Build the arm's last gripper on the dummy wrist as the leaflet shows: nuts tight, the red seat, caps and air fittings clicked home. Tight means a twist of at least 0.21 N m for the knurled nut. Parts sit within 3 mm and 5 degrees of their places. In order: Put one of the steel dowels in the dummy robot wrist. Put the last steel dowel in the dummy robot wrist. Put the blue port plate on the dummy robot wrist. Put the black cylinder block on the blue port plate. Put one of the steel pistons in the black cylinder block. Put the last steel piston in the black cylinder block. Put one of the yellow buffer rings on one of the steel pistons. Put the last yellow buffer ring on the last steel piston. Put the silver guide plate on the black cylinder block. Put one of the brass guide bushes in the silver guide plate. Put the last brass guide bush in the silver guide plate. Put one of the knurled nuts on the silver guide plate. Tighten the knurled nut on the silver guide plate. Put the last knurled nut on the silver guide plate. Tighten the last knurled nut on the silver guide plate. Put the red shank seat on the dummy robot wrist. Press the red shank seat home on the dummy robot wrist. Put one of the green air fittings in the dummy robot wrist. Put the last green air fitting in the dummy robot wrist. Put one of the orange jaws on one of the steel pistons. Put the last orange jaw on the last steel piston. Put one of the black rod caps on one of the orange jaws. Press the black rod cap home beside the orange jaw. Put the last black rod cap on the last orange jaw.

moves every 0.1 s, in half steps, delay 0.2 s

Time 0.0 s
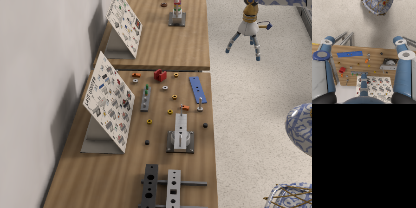C537 R597746679500600499452500412142t500418647i571541647m429541647e673682649

hold
R500494500
R500480500e500482500
R500464500e500464500
R500452500e500454500
R500448500e500456500
R500450500e500458500
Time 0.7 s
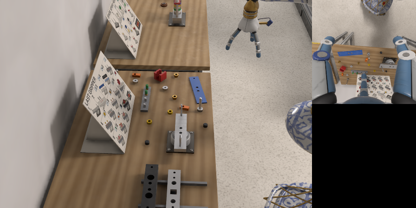C537 R597741679500600499452500412142t500418647i571541647m429541647e673678649

R500458500e500458500
R500466500e500458500
R500478500e500464500
hold
hold
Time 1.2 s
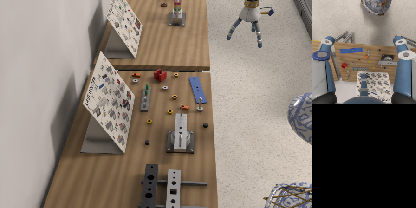C537 R597729679500600499452500412142t500418647i571541647m429541647e673666649

hold
hold
hold
B501500501
B505502505
B512504511
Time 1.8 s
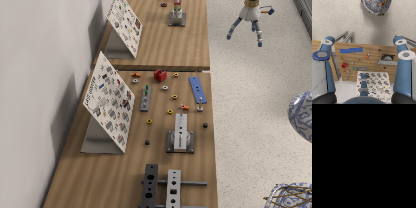C537 R597729679500600499452500412142t500418647i571541647m429541647e673664649

B519505517
B524507523
B529509529
B534511534
B539513537
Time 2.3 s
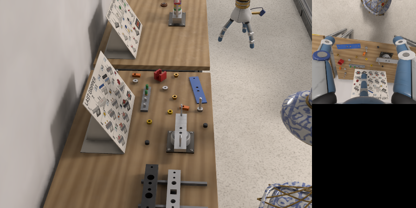C537 R587729676500600499456499410142t500418647i571541647m429541647e664664649

B542514540
B544514542
B545515544
B546515544
B545515543
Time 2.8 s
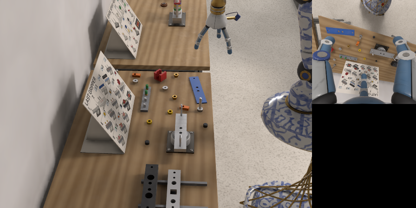C537 R557729661500600499471500404142t500418647i571541647m429541647e640664647

B543514541
B540513538
B536511535
B532510531
B527509526
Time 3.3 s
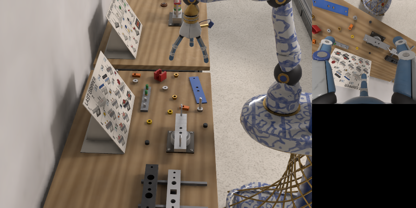C537 R530729642500600500486500401142t500418647i571541647m429541647e614664641

B521507520
B514504514
B508502507
hold
hold
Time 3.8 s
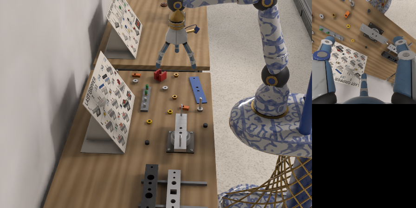C537 R517729631501600500493500400142t500418647i571541647m429541647e599664635

hold
hold
hold
R493504511500504500500t500505500i495497500m505497500
R486512521500508500500t500511500i491495500m509495500
R479534534500512500500t500511500i490494500m510494500
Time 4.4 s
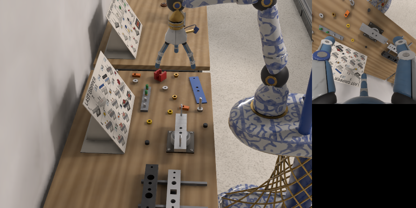C537 R517729631500600500493500400142t500418647i571541647m429541647e599664635

R473554541500516500500t500509499i491495499m509495499
R469568550500520500500t500507500i491495500m509495500
R465578555500522500500t500505500i490494500m510495500
R465582557501522502500t500506500i490494500m510494500
R465582557501524502500t500507500i490494500m510494500
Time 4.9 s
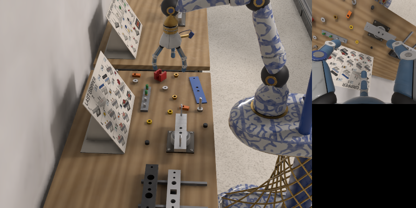C537 R511739640501600499481500402116t500433647i557533647m443533647e592667640

R465582557501524502500t500508500i490494500m510494500
R463582557501524502500t500508500i490494500m510494500
R465582557501524502500t500508500i490494500m510494500
R465582557500524502500t500508500i490494500m510494500
R465582557500524502500t500509500i489494500m511494500
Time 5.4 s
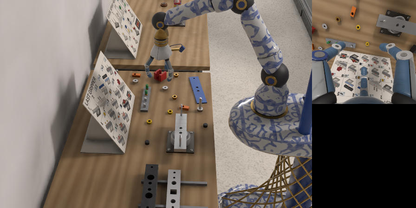C537 R502762655501600500460500408086t500444647i542524647m458524647e579674648

R462584559502522500500t500510500i489494500m511494500
R463584557502522500500t500512500i489494500m511494500
R463582557501524502500t500512500i495497500m505497500
R465578555501524502500t500512500i496498500m504497500
R468574552501522502500t500512500
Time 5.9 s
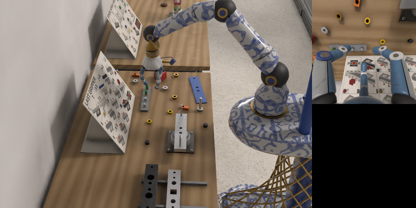C537 R492784670502600499442500419052t500458647i526515647m474515647e564688657

R472566545501518502500t500507497i488493495m512493495
R476554537501516502500t500502500i499499500m501500500
R480538528501512502500t500502500
R487526519501508502500i505503502m495503502
R494514509
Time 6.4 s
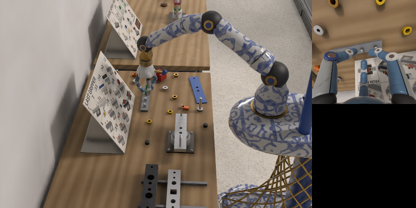C537 R484803683501600499427500431028t500473645i517510645m483510645e554704663

hold
hold
hold
hold
R500512500t500504501i495497500m505497500
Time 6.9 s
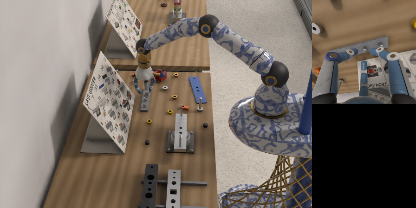C537 R483806685500600500425500434035t500475646i522513647m478513647e552707664

R500526498
R500532498t500505500
R499528498t500506500i495497500m505497500
R500522498t500506500i495497500m505497500
R500514498t500505500i495497500m505497500
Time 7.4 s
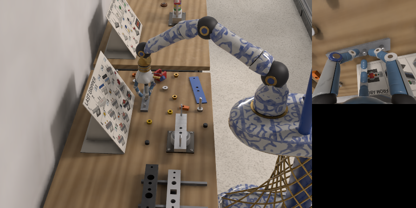C537 R483812685500600500425500434024t500480647i518510647m483510647e551709664

R500506500t500506500i495497500m505497500
Rt500506500i495497500m505497500
Rt500506500i495497500m505497500
Rt500503498i495497497m505497497
Rt500510494i486492491m514492491
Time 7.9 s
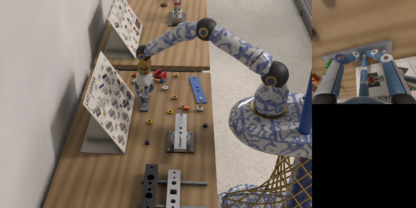C537 R482814685500600500425500434009t500488647i511507648m489507648e551711665

Rt500517489i478487484m522487484
Rt500519488i476487482m524487482
Rm523487483
R500496498t500518490
R504482493500502500500i477486483
R510466484500506500500
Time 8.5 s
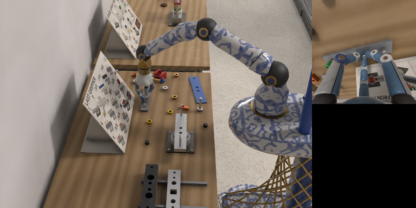C537 R482814685500600500425500434006t500490646i510506646m491506646e551711665

R521460464500514500500
R533462442500520500500
R544462425500524500500
R551462414500528500500
R552464408498528500500
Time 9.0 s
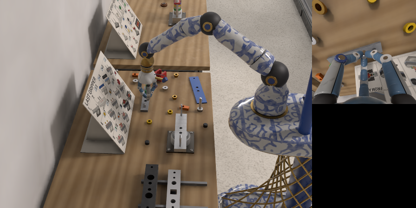C537 R487807677499600500419500441006t500490646i510506646m491506646e554701660

R552466408499528498500
R554466410499528498500
R554466409499528498500
R554466409499528498500
R552466408498530500500
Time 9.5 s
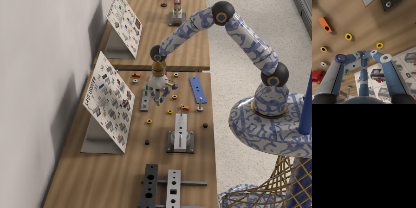C537 R501797654499600501407499463006t500490646i510506646m491506646e564684645

R553466406498530500500
R552468408499528498500
R552478410499526498500
R548490415499526498500
R537514435498522500500
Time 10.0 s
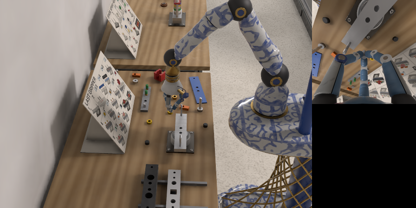C537 R514789632499600501401499487006t500490646i510506646m491506646e577673632

R522536460498516500500
R509542482
R501532494
R500516500500500500500
hold
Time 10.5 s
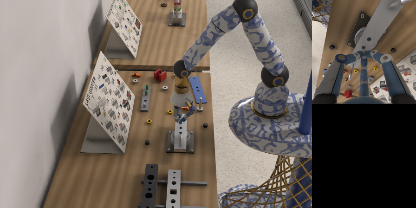C537 R523793615500600500400500506006t500490646i510506646m491506646e579672626

R500500500
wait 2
R502502500
R502506500498500500500
R502510500
R502510500
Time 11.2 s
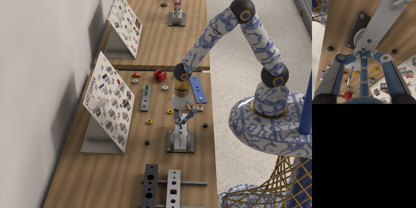C537 R523796615500600500400500506006t500490646i510506646m491506646e577673625

R502510500
R502510500
R500510500
R500510500
R500510500
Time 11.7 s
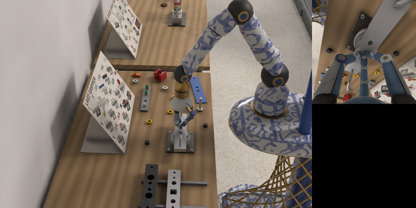C537 R524799615500600499400500506006t500490646i510506646m491506646e576674626

R500512500
R500508500
R500504500
R500500500
hold
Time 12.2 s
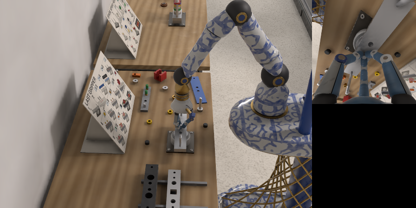C537 R524801615500600499400500506006t500490646i510505646m491506646e574675625

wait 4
Rt500510495i487492492m513492492
Rt500501499i499499499m501499499
Rt500499500i501500500m499500500
Rt500499500i501501500m499501500
Rt500498500i501501500m499501500
Rt500498500i502501500m498501500
Rt500495500i504502500m496502500
hold
hold
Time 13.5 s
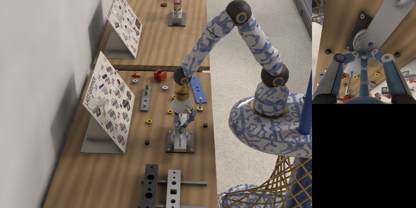C537 R524801615500600499400500506012t500486647i512507647m488507647e574675625

hold
hold
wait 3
R500478500t500495500i504502500m496502500
R497458503t500492500i506504500m493504500
R486450523
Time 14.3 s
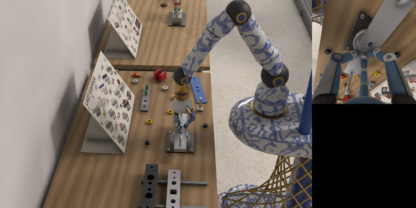C537 R524801615500600499400500506020t500482647i516509647m485509647e574675625

R470456544m496502500
R452474566t500499500
R440494582
R436508591
R436514591502500500500
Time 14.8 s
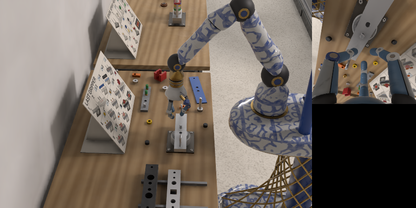C537 R516791626500600499400500506035t500474647i522513647m478513647e577672629

R438516591
R436516589502500500500
R436518589
R438518589
R439520588
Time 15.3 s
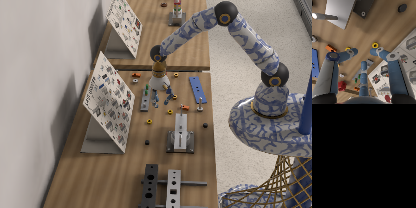C537 R499794650501600500400501506035t500474647i522513647m478513647e565682640

R442524582
R452530566
R465534549
R481534526
R494532509
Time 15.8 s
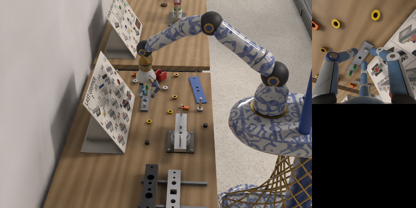C537 R484801671501600499400501506035t500474647i522513647m478513647e553698651

R500518500
hold
hold
hold
hold
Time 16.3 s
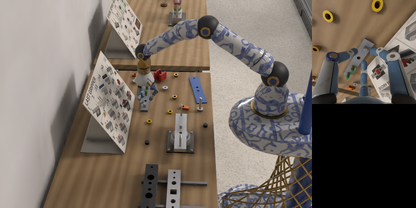C537 R483806673500600500400500506035t500474647i522513647m478513647e550703653

R499508498t500505500i495497500m504498500
R497516497
R495524497t500505500i495497500m504498500
R497528497t500505500i495497500m505497500
R499526498t500505500i495497500
R500520500t500505500i495497500m505497500
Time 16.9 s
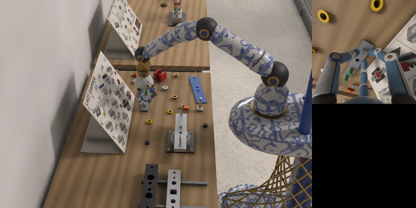C537 R482810672500600500400500506025t500480647i517510647m482511647e549705653

R500512500501500502500t500505500i495497500m505497500
R500508500t500505500i495497500m505497500
Rt500505500i495497500m505497500
Rt500501500i499499499m503498500
Rt500507496i490494493m509494494
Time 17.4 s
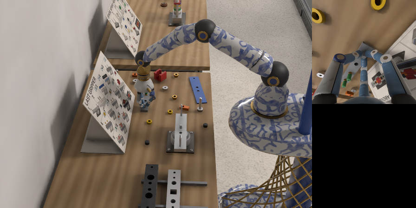C537 R482814672499600500400499506010t500487647i510506648m488507647e548707653

Rt500514492i481489487m518490488
Rt500519488i475486482m524486482
Ri477487483m523487483
hold
R500500500t500517490
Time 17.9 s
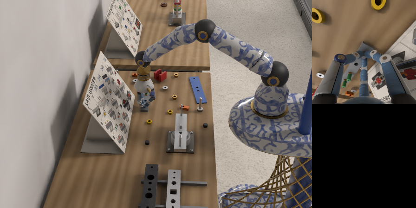C537 R482814672499600500400499506006t500489646i508505646m490506646e548707653

R502498499
R506482493
R511466482
R527460459
R541462438
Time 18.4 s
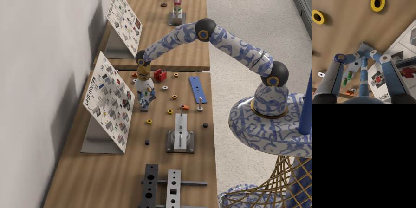C537 R482812671499600501400499506005t500489646i508505646m490506646e548706652

R549466422
R555466413
R559468408
R561470406
R559470406
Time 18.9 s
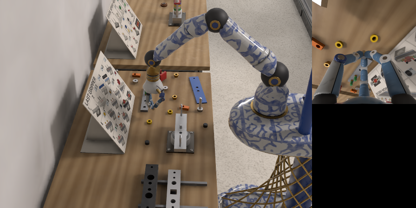C537 R494803652499600501400499506005t500489646i508505646m490506646e557690643

R559470406
R559470406m522486483
R559470408499500498500
R558474410
R556480411
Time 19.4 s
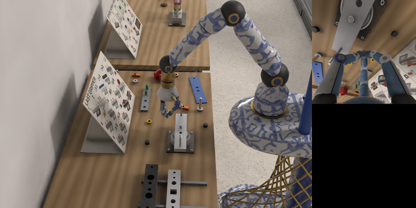C537 R510795627499600501400499506005t500489646i508505646m490506646e570677630

R548492424
R538504440
R521518466
R507526487
R500520498
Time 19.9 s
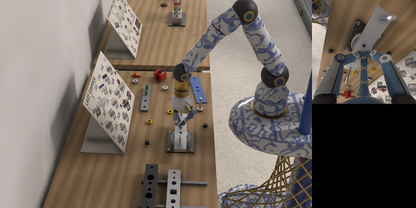C537 R523792608499600501400499506005t500489646i508505646m490506646e579672622

hold
hold
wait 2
R500502500
R499506498
R499508498
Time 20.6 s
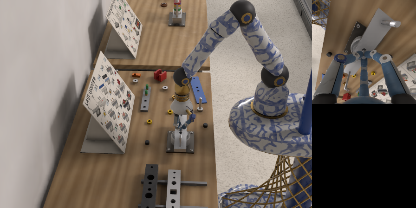C537 R523796607500600501400500506005t500489646i508505646m490506646e577673621

R498508500
R500510500i477488484m522485483
R500510500
R500510500
R500510500
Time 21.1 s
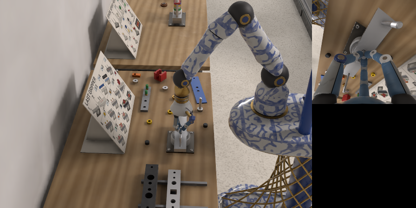C537 R523798607500600501400500506005t500489646i508505646m490506646e575674621

R500510500
R500510500
R502508500
hold
hold
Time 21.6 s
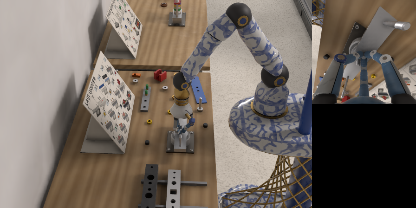C537 R523801607500600501400500506005t500489646i508505646m490506646e574675620

hold
R500500500
hold
hold
hold
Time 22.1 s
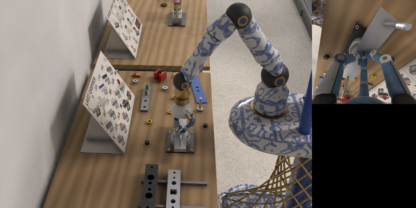C537 R523801607500600501400500506005t500489646i508505646m490506646e574675620

R500500500
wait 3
Rt500513493i484491490m516489489
R500502500t500504498i495497497m505497497
Rt500499500i501500500m499500500
Rt500499500i501501500m499500500
R500504500t500498500i501501500m499501500
Rt500498500i502501500m499501500
Rt500496500i503502500m497502500
hold
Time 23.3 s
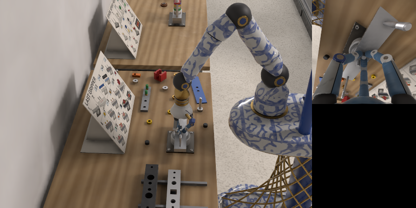C537 R523801607500600501400500506010t500487646i510506647m488507647e573676620

Rt500499500i504502500
Rt500499500
hold
hold
R500498500
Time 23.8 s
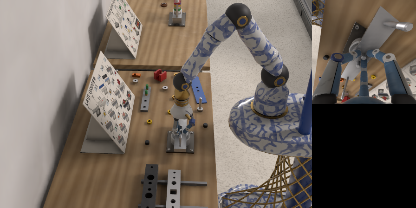C537 R523801607500600501400500506018t500483646i514509646m485509647e573676620

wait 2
R500496502t500499500i501500500m499500500
R500480500t500493500i506503500m494503500
R500460500t500488500i510506500m490506500
R502438500t500484500i514508500m486508500
R501422504t500483500i516509500m484509500
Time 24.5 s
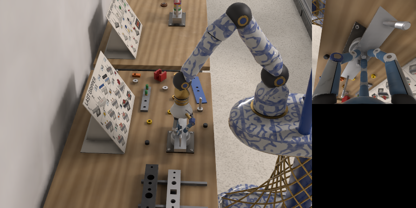C537 R523800607500600501400500506022t500481646i517509646m484509647e575675621

R503412519500498498500t500483500i516509500m484510500
R509414539500496498500t500486500i514508500m486508500
R516440568500496498500t500491500
R522470592500496500500
R523498603500496500500
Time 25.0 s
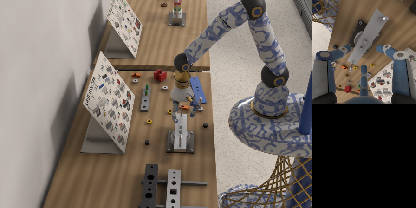C537 R524779611500600501400500505072t500455646i538522647m462522647e588668625

R525516605500496498500
R523524603500496498500
R523526603502496499500
R525526603502496500500
R525526603502496500500
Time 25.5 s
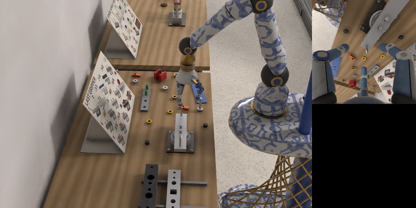C537 R530779637500600499400500501082t500451646i542524647m458524647e594665632

R525526603502496499500
R523526603502496500500
R523528603500496500500
R523526603500496500500
R523526603502496500500
